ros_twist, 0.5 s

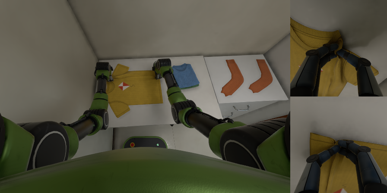R 652 -99 795, -4 -2 -100, -94 -34 5, 0, tips 0 -4 141, 12 7 144, -12 5 143. L 634 276 796, -2 0 -100, 97 23 -2, 0, tips 0 5 141, 12 -8 144, -12 -8 144. Base. Camera 94 0 1657, 40 0 -92, 0 -100 0

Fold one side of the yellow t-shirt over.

right_twist: {linear: {x: 0.001, y: 0.000, z: 0.013}, angular: {x: 0.00, y: 0.00, z: 0.00}}
right_gripper: {position: 0.000}
right_thumb: {thumb_x: 0.000, thumb_y: 0.003, thumb_z: -0.002}
right_index: {index_x: 0.000, index_y: 0.000, index_z: 0.000}
right_middle: {middle_x: 0.000, middle_y: 0.000, middle_z: 0.000}
left_twist: {linear: {x: 0.000, y: 0.001, z: 0.011}, angular: {x: 0.00, y: 0.00, z: 0.00}}
left_gripper: {position: 0.000}
left_thumb: {thumb_x: 0.000, thumb_y: 0.000, thumb_z: 0.000}
left_index: {index_x: 0.000, index_y: 0.000, index_z: 0.000}
left_middle: {middle_x: 0.000, middle_y: 0.000, middle_z: 0.000}
cmd_vel: {linear: {x: 0.000, y: 0.000}, angular: {z: 0.000}}
